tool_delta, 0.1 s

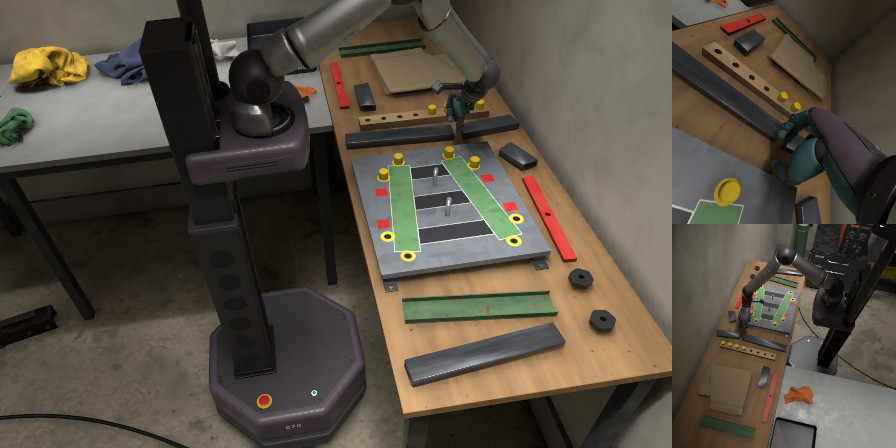R 287 870 1281, 0 100 0, -11 0 99, 37, tips 15 21 124, 24 73 125, 7 73 125, -10 40 66, -22 39 59. Base. Camera 1804, -4 70 72, 100 6 0

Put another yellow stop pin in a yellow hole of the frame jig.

R509565505500500500499t500500500i500500500m500500500r500500500l500500500
